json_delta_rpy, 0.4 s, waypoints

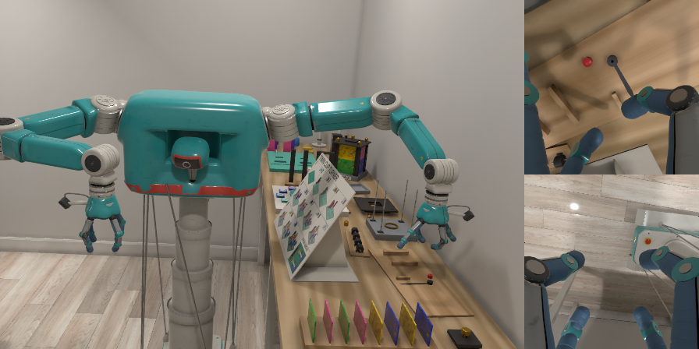R 410 -197 127, 0 0 -100, -78 62 0, 67, tips 0 -40 123, 41 0 123, 0 40 123, -40 0 123. L 356 661 117, 0 0 -100, 94 34 0, 27, tips 0 20 111, 93 0 112, 0 -20 111, -96 0 108. Base. Camera 1553 87 665, -95 8 -29, 7 100 6

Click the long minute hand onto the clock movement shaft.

{"right": {"position": {"x": 0.0, "y": -0.9, "z": -0.2}, "index": {"index_x": -0.6, "index_y": 0.0, "index_z": 0.3}, "middle": {"middle_x": 0.0, "middle_y": 0.3, "middle_z": 0.0}, "ring": {"ring_x": 0.4, "ring_y": 0.0, "ring_z": 0.0}}, "left": {"position": {"x": 11.4, "y": 14.0, "z": -35.8}, "rotation": {"roll": 0.1, "pitch": 0.0, "yaw": 1.9}, "thumb": {"thumb_x": 0.0, "thumb_y": 0.0, "thumb_z": -0.1}, "index": {"index_x": 3.1, "index_y": 0.0, "index_z": -2.9}, "middle": {"middle_x": 0.0, "middle_y": -0.1, "middle_z": -0.1}, "ring": {"ring_x": -0.5, "ring_y": 0.0, "ring_z": -0.1}}, "base": {"forward": 0.6, "left": 0.0, "turn_left": 0.0}}
